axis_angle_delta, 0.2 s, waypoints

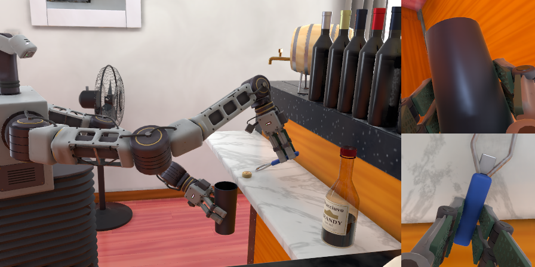R 758 -539 908, 31 -39 -87, 77 64 -1, 22. L 632 -393 672, 49 -76 -43, 84 54 0, 74. Camera -88 -1406 1290, 50 83 -26, 86 -51 2

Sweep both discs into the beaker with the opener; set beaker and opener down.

right position: 0.0 0.0 -0.1; gripper: 0.0
left position: 0.0 -0.1 0.0; gripper: 6.5
